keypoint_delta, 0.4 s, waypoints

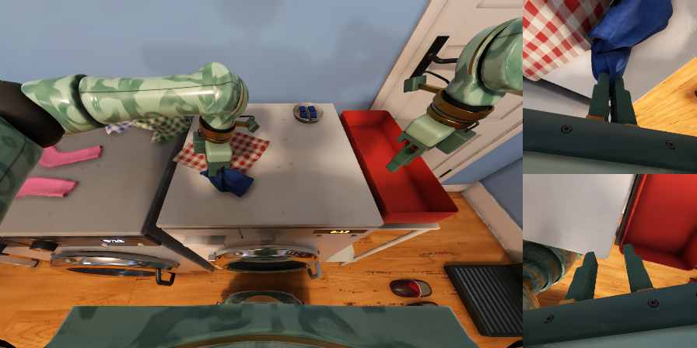R 305 298 245, -1 100 1, 88 0 48, 32. L -127 360 272, -29 96 -6, 30 3 -95, 5. Base. Head 0 54. Camera 1294, 0 81 58, 100 0 0

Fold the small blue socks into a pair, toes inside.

R500500500500500500500500500 L563517506435473505442472498 B500500500
